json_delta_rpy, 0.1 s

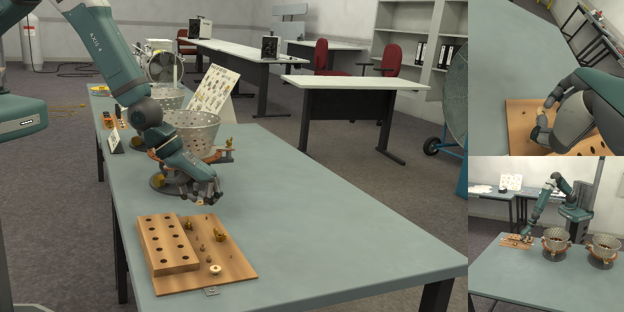R 643 150 44, 1 10 -99, 100 9 2, 7, tips 18 31 107, 18 61 109, 6 44 64. Base. Camera 1071 -599 459, -40 86 -32, 90 44 5

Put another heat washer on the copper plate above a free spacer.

{"arm": {"position": {"x": -5.3, "y": 3.7, "z": 23.2}, "rotation": {"roll": 0.0, "pitch": -0.3, "yaw": 0.8}, "grip": 0.00}}
